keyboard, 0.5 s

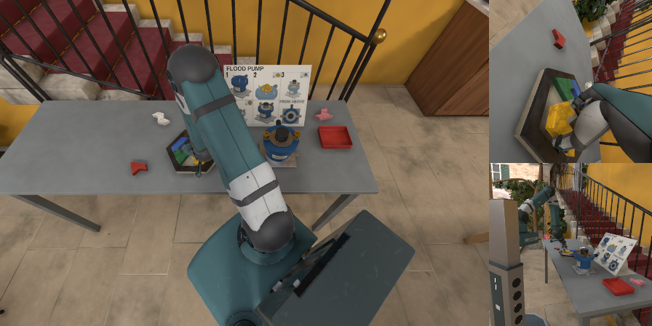R -205 787 543, 19 92 35, -87 0 49, 40, tips 16 10 124, 16 84 125, 6 45 63. Base. Head -41 57. Camera 853, 0 84 54, 100 0 0

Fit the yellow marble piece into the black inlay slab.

> f4 w1 x15
